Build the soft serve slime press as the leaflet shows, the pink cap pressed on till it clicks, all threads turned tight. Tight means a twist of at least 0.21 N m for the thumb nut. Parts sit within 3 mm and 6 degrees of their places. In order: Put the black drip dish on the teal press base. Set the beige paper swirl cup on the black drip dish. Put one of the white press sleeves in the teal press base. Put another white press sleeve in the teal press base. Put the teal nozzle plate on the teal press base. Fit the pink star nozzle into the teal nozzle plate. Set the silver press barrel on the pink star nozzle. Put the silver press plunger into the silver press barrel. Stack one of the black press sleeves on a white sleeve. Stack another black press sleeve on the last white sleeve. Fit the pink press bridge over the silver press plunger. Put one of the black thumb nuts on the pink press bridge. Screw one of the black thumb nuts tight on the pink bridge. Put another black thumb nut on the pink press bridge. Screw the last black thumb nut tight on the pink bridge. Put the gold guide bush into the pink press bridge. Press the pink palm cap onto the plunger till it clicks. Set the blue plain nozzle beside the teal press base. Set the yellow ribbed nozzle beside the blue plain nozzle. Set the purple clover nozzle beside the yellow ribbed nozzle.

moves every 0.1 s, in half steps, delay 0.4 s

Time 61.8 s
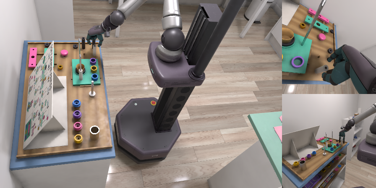C553 R471760517500600499401500516022t515521624i515573625m507543574r490540566l479539560e558658559

hold
hold
hold
Rt500504500i500496500
R502498500
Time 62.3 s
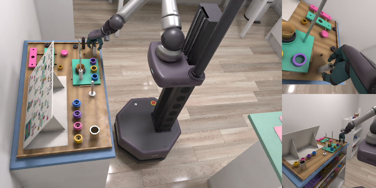C553 R471766517500600499401500516022t515521624i515573625m507543574r490540566l479539560e556665563

Ri500496500
Rt500503500i500496500
Rt500503500i500496500
Ri500496500
Rt500503500i500496500
Rt500503500i501496500
Rt500503500i501496500
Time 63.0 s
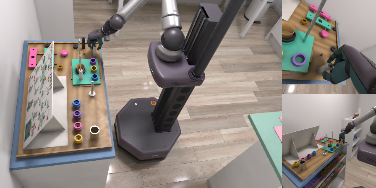C553 R471766517500600500401500516015t515525624i515568625m507543574r490540566l479539560e556665563

Rt500503500i501496500
Rt500503500i500496500
Rt500499500i500499500
Rt500505499i500495498m500500499r500500499l500500499
Rt501511497i502490496m500500497r500500497l500500497
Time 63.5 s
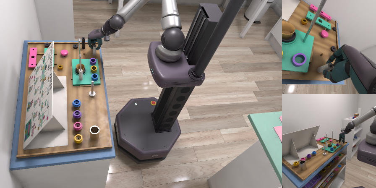C553 R471766517500600500401500516008t515529624i516562625m507543574r490540566l479539560e556665563

Rt501516495i502486495l501500497
Rm500500497r500500497
R502490500m500500497r500500497l501501497
R502474500m500500497
R502446500m500500497r500500497
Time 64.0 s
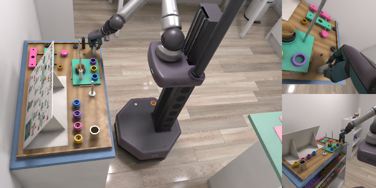C553 R471766517500600500401500516006t515530624i516559625m507544573r490540564l479539558e556665563

R501418498t502513496m500500497r500500497l500500498
R499394494e541404441
R495380487m500500497r500501497l500500498e547404431
R487374479e544418434
R480374468i502486495m500500497l500501499e534438445
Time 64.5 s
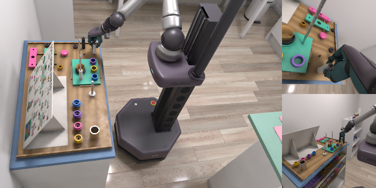C553 R471760517500600499401500516005t515532624i516560625m507544568r490540560l479540554e557661561

R473378457e519458460
R467384448m500501498r499501499l500501499e501472471
R460390438500500500500e483478473
R454398429e465480473
R449414424r500502499l500501499
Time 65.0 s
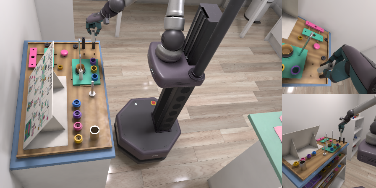C553 R469734513500600500401500516005t515532624i516560625m507544564r491541557l479540552e566642547

R446438420
R456472435
R474508459
R490524484
hold
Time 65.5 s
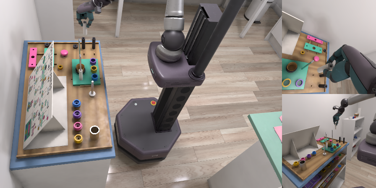C553 R459711499500600500401500516006t515532624i516560625m507545563r490542556l478542551e562636540

hold
hold
hold
R502502500
R502506500500500502500
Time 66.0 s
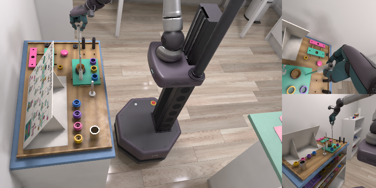C553 R454712491500600500401500516006t515532624i516560625m507545563r490543556l478542550e553634535

R502510500501500504500
R502510501
R502508501
R502506501
R502508500e496508507
R502510500e494508508
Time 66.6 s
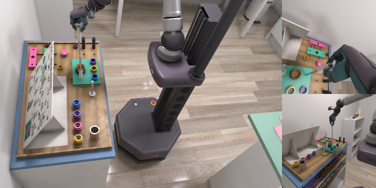C553 R454714492499600500401499516006t515532624i516560625m507545563r490543556l478542550e553634535

R502512500e493506506
R502512500e494502501
R502512500e496502499
R502512500e496502499
R502512500e496500499
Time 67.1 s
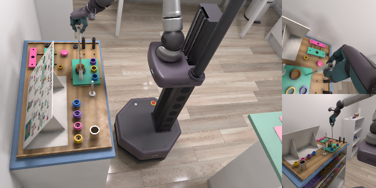C553 R454716492498600500401498516006t515532624i516560625m507545563r490543556l478542550e553635536

R502510500e496500501
Re498500500
hold
hold
R502514501496500501500
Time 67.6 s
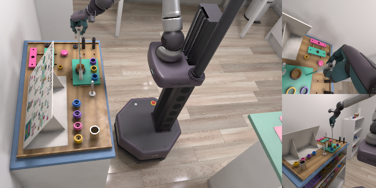C553 R454719492498600500401498516006t515532624i516560625m507545563r490543556l478542550e551635536

R502530501492500502500t501512497i502487496
R503544505478498503500t501511497i502488496
R504548507466498506500i502489496
R504550509458500506500t501511497
R504552509456500506500i502490497e511564571
R502558508463500507500e503566563
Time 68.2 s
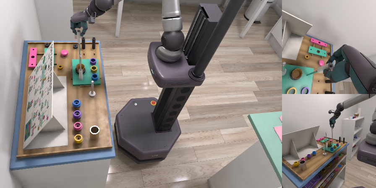C553 R454722492498600498401498516006t515532624i516560625m507545563r490543556l478542550e550636536

R501564506470500505500t501510497
R502572501482500502500
R502578500e467546524
R502582500e464558529
R502582500
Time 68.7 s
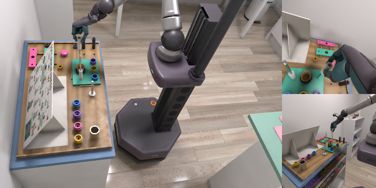C553 R454733492494595470401498516006t515531624i516560625m507545563r490543556l478542550e552647549

R502578500500500502500
R502568500
R502554500
R502538500
R502520500
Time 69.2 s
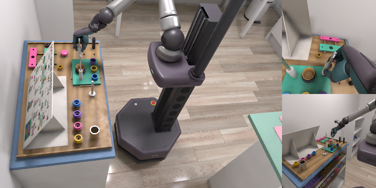C553 R454751492493593463401499515006t515531624i516560625m507545563r490543556l478542550e546660556

hold
hold
hold
Rt501505499i500495499
Rt499500500i500499500
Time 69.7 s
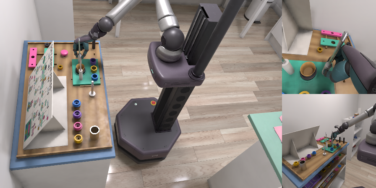C553 R454763492493593463401498515006t515531624i516560625m507545563r490543556l478542550e542673562

Rt500498500i500502500
Rt500496500i500504500
Rt500493500i500509500m500500502r500499502l500499501
Rt500493500i499508500m500499505r500496504l501498505
Rt500496501m499500506r500499505l500498504
Rm499500506r500499503l501498506
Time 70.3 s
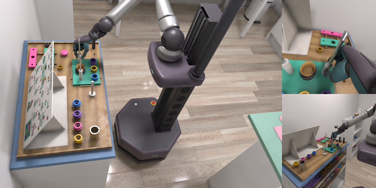C553 R454763492493593463401498516008t515530624i516561626m507545563r490543556l478542550e542673562

Rm499500506r500501505
Rm500499504l501500504
R502488500m500499503l500500502
R501470498m500500502r500500502l500500502
R501444498l500500501
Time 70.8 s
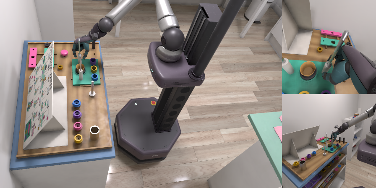C553 R454763492493593463401498516019t515523625i515570626m506544569r490541560l478540555e542673562

R501420498r500499501
R502402500r500499501
R504394499
R502390500e549418455
R502392500e551454480
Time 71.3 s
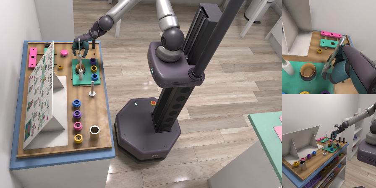C553 R454758492493593463401498516019t515523625i515571626m506543574r490541565l479539560e543668560

R501402498e545484499
R503418497
R503442497
R504468499
R502488500
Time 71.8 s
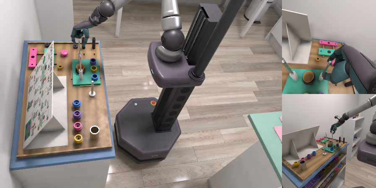C553 R453735492492593463401498516019t515523625i515571626m506544574r490540566l479539560e552648550

hold
hold
hold
hold
hold
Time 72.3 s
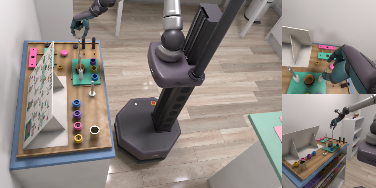C553 R454724492492593463401498516019t515523625i515571626m506544574r490540566l479539560e558647551

Rt500496500i500505501m500500504
Rt500486501i502516502m499502521
Rt500474500i505527500m498522542
Rt500470498i505526498m498556545
Rt501477497i507519497m500555529
Rm502542509
Ri503504499m502518500
Rt500499500
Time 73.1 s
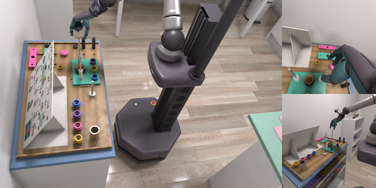C553 R454724492492593463401498516041t515511626i517587627m505546596r490540566l479539560e558648551

hold
R500498500t500511501i500495501m500494500
R485486499504496499500t500512501i500489501m500488500
R465478500510492500500t500514501i500486501m500488500
R433486502516488500500i500489500m500489500
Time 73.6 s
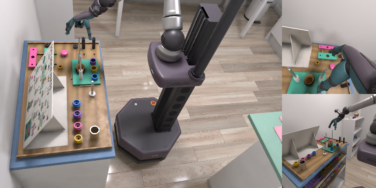C553 R454724492492593463401498516096t515488623i524606624m506606625r490540566l479539560e558648551

R408504503523486501500i500496500m500495500e409526491
R394528505525486500500t500504499i500504501m500512500e391538485
R392546505527484500500t500506498i500513499m500512500r500500499l500500499e388544479
R396562504527484502500t500499499i500506500m500496500r499500500l501500500e391548475
R404574504527484502500i500498499e396552471
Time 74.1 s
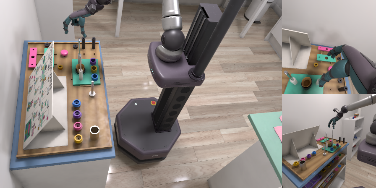C553 R448721493494594467401498511075t515502626i524591626m506593625r490540566l479539560e553649551

R414586502527484502500t500496500i500490500r500500501e406554469
R424594502527484502500t500503500i500498500m500504500r501500500e414556465
R438602500527484502500t500499500i500497500m500499500e422558465
R451608501525484502500t500503500i500499500
R465610500525484502500t500506500i500495500m500493499r500500498l500500498
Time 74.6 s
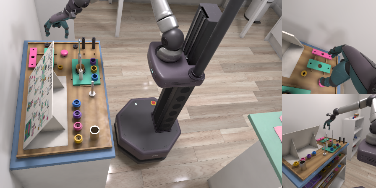C553 R425732495498599486400497499075t515506624i524598626m506593626r490540566l479539560e528659547

R477604499523486503500t500499500i500497500m500498500r499500500l499500500
R489586498517490502500e464538478
R498564499511494502500l500500501e476532487
R502536500
Rt500499500
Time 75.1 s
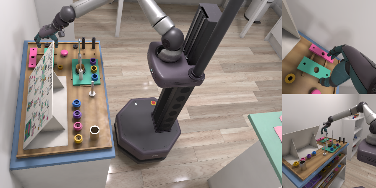C553 R411756496498600505401499486068t515507624i524591626m506589625r491540565l479539559e511672540

R502502500
hold
hold
R502514500
R504528501
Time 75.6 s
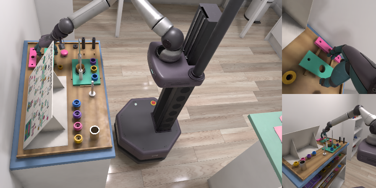C553 R409769496497599514402500481069t515505624i524589626m506589626r490540566l479539560e506677536

R504536501
R504532499
R502522500
hold
hold
hold
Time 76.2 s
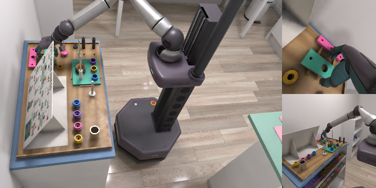C553 R409773496497599514402500481070t515504624i524589626m506589626r490540566l479539560e505679536

Rt500505500i500496500m500495500
hold
R504498499i500496500m500495500
Rt500504500i500496500m500495500
Rt500504500i500495500m501495500
Rt500504500m501495500
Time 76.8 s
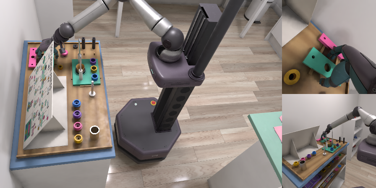C553 R409776496497599514402500481068t515505624i524588626m506588626r490540566l479539560e505681536

Rt500504500i500495500m500494500
Rt500504500i500495500m500494500
Rt500499500i500495500m500500499
Rt500504500i500498500m500497499
Rt501516498i499494499m500492498r500500498l500500498
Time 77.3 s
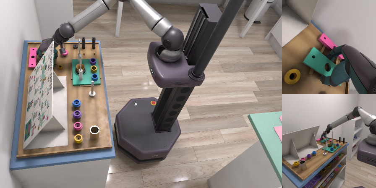C553 R409776496497599514402500481054t515512624i524581626m507580626r490540566l479539560e505681536

Rt502528495i499489498m499487497r500500497l501500497
R502496500t502531493i499487497m499486496
R502482500t502531493i499485497m499484496r500500497l501501497
R502460500r500500497e507486504
R506430499l500500498e518468508
R513404495r500501497l500500498e527452508
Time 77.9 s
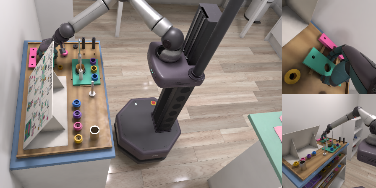C553 R410776496497599514402500481049t515513624i524577625m506577625r490540564l479539558e505681536

R526388490e534436506
R541382484t501530493r500501497l500501498e542426504
R555384479e550422504
R566388474e556420501
R577396469r500501499l500501498e561422498
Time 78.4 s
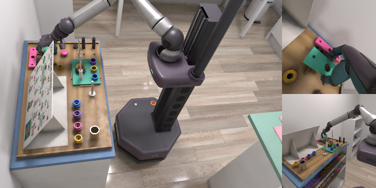C553 R410766496497599514402499481048t516514624i524577625m506577626r490540560l479540555e508675537

R585404467e567422496
R592412464500500498500e570426491
R598418462r500501499e573428489
R603428459e579432485
R607438458e580434481
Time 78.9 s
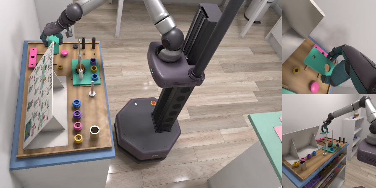C553 R422741491496599514402499481048t515514624i524577625m506577626r490541557l478541552e520658538

R605458458e575442478
R598478462e565452478
R568508474e535474483
R536526487e508492490
R512526497
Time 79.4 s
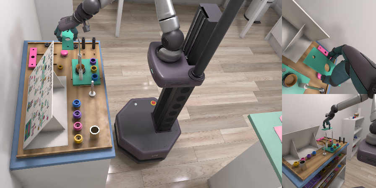C553 R443723482497599514402499480048t515514624i524577625m506577626r490542556l478542551e537641535

hold
R502502500
hold
hold
hold
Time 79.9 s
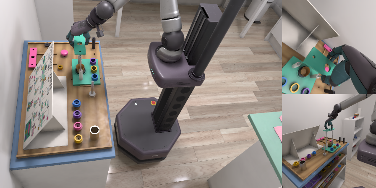C553 R456724477497599514402500481048t515514624i524577625m506577626r490542556l478542551e545635532

R502502500504498501500
R502506500
R501508498504498501500
R501508498
R502506500
R502506501
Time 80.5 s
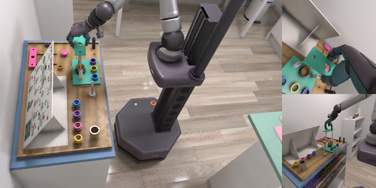C553 R456725477497599515402500480048t515514624i524577625m506577626r490542556l478542551e544635531

R502508501
R502510500
R502512500
R504512499
R504512501
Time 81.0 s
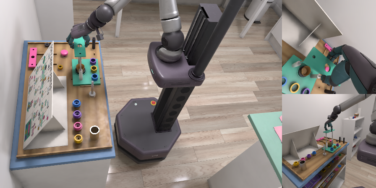C553 R456727477497599516402500479048t515514624i524577625m506577626r490542556l478542551e543635531

R502512501
R502510500
hold
hold
hold
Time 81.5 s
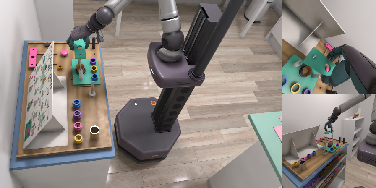C553 R456730477497599516402500479048t515514624i524577625m506577626r490542556l478542551e541635530

R502512501
R502528501e481512505
R502546500e468520506
R502558500e461526507
R502568500500500502500e455534509
R502572501e451540512
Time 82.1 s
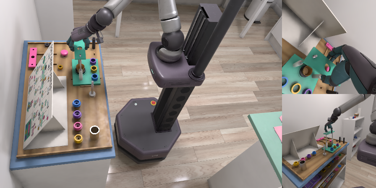C553 R456732477497599516402500479048t515514624i524577625m506577626r490542556l478542551e540636530

R504568499
R502558500
R502544500
R502532501
R502518500
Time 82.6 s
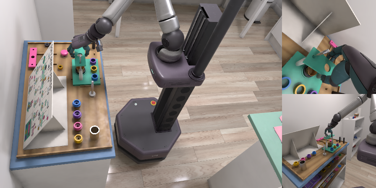C553 R456746477496599516402500480048t515514624i524577625m506577626r490542556l478542551e531642532

hold
R502500500
hold
hold
Rt500516498i499493499m500492498
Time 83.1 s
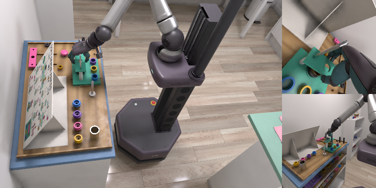C553 R456756477496599516402499480048t515514624i524577625m506577626r490542556l478542551e524649534

Rt501500500i500499500m500499500
Rt500498500i500502500m500502500
Rt500496500i500504500m500504500
Rt500494500i500509500m500509500r500499502l500499501
Rr500497503l501497503
Rt500498500i500504500m500504500r500498506l501498505
hold
Rt500502500r500500503
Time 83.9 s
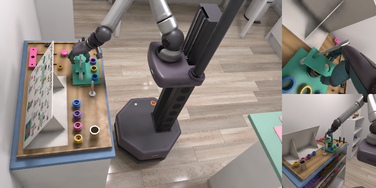C553 R456756477496599516402499480055t515510625i524580625m506580626r490542556l478542551e524649534

Rr500500502l500501503
R502486501r500500502
R502464500r500500502l500500502
R502434500r500500502l500500501
R502408500r500500502l500500501e561440479
R505400485500506500500e557442472
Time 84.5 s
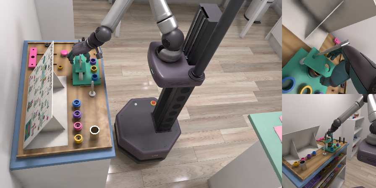C553 R456756477496599516402499480063t515508625i524586625m506586626r490540563l479539556e524649534

R507408453496516501500l501499501
R511432417494524501500
R513460392494530501500
R515484381494532501500e440498422
R516498379494532501500e427512419
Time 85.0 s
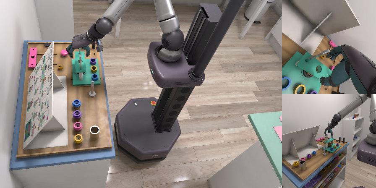C553 R456742476496599516402499481063t515508625i524586625m506586626r490540566l478540559e534639530

R516508377494530501500e422522414
R516514377494530501500e422528406
R516520379494532501500e423534401
R516524379494532501500e428542396
R517528381494530501500e435548390
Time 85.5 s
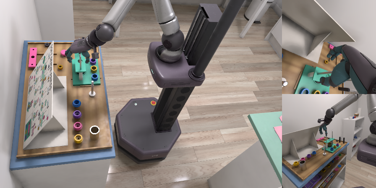C553 R459733454498599512400498502063t515508625i524586625m506586626r490540566l479539560e527635515

R517532381494530501500e442552388
R517536383492530502500e450558385
R516542385492532502500e459564382
R515550390494532501500e468570382
R514556394494530501500e476576384
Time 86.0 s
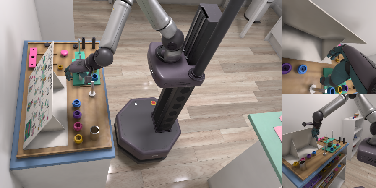C553 R462738426500600508404498526063t515508625i524586625m506586626r490540566l479539560e510643492

R514564404494530501500e482580391
R511572419493528504500e489578404
R509572444495524503500e493570426
R505564470496516501500
R502546489
